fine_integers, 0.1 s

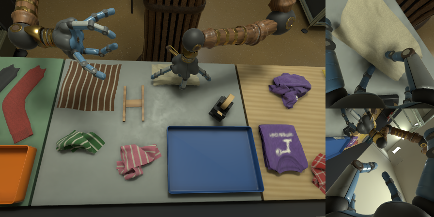R 457 -264 330, 1 100 0, -1 0 100, 25, tips 0 -23 179, 139 0 161, 0 22 179, -139 0 161. L 414 25 25, 0 0 -100, -100 1 0, 50, tips 0 35 179, 146 0 157, 0 -35 179, -146 0 157. Base. Camera 890 -125 800, -37 7 -93, 1 100 7
45742,-26443,32978,-14,22152,22163,2543,0,-2260,17922,13906,5,16103,0,2243,17892,-13908,-17,16102,41416,2549,2454,22141,-22261,-44,4958,0,3458,17863,14563,-11,15749,7,-3460,17885,-14568,-10,15718,0,0,0

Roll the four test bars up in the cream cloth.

45743,-26437,32978,-14,22152,22164,2518,0,-2260,17926,13977,5,16040,0,2187,17865,-13978,-16,16040,41470,2554,2001,22139,-22261,-21,5000,0,3446,17861,14619,-11,15698,7,-3432,17917,-14576,-10,15708,5,-2,-2
